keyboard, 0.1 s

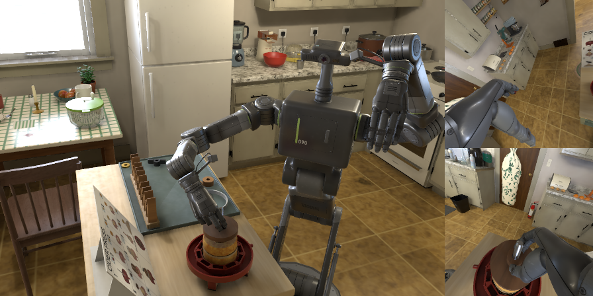R 11 796 1012, 40 91 14, 36 -1 -93, 30, tips 15 23 124, 24 69 126, 5 67 125, -10 42 56, -22 41 51. L 388 409 870, 0 100 0, 40 0 92, 96, tips 15 12 123, 21 -106 124, 4 -106 125, -13 -107 122, -28 -104 102. Base. Camera 999, 1 46 89, 100 -3 0

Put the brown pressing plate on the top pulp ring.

R> f5 x15
